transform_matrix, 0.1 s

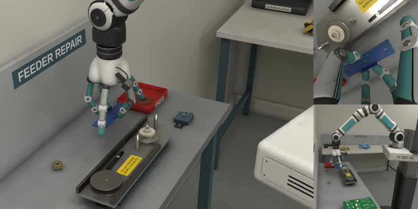R 624 140 108, 1 0 -100, 95 32 1, 32, tips 0 -26 146, 99 -32 140, 13 19 146, -14 19 146, -95 -31 142. Base. Camera -178 808 725, 60 -62 -50, -71 -70 2
matrix: -0.323 0.946 0.009 0.624 0.946 0.323 0.000 0.140 -0.003 0.008 -1.000 0.108; gripper: 0.032; thumb: 0.000 -0.026 0.146; index: 0.099 -0.032 0.140; middle: 0.013 0.019 0.146; ring: -0.014 0.019 0.146; little: -0.095 -0.031 0.142
base: 0.000 0.000 0.000

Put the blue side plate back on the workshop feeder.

matrix: -0.326 0.945 0.004 0.583 0.945 0.326 -0.002 0.112 -0.004 0.003 -1.000 0.113; gripper: 0.018; thumb: 0.000 -0.014 0.141; index: 0.094 -0.031 0.143; middle: 0.011 0.011 0.142; ring: -0.010 0.009 0.142; little: -0.092 -0.030 0.143
